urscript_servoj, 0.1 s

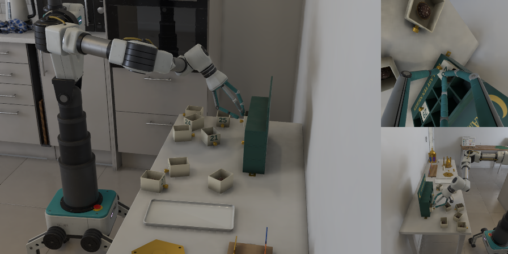R joints 90 27 -111 102 42 -69 97, 725 -55 104, 62 -6 -78, 78 -8 62, 13, tips 0 -22 199, 7 3 199, -8 4 199. Torso joints 356. Base. Camera 695 -1852 879, -9 90 -42, 100 10 0
servoj([1.5672, 0.4726, -1.9326, 1.7774, 0.7332, -1.2075, 1.6951])
rq_move(236)
set_thumb([0.000, -0.022, 0.199])
set_index([0.007, 0.003, 0.199])
set_middle([-0.008, 0.004, 0.199])
set_torso([0.356])
set_base([0.000, 0.000, 0.0000])

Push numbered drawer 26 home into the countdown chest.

servoj([1.5667, 0.4499, -1.9411, 1.6972, 0.7552, -1.1523, 1.6515])
rq_move(235)
set_index([0.009, 0.008, 0.201])
set_middle([-0.006, 0.003, 0.203])
set_torso([0.355])
set_base([0.000, 0.000, 0.0003])
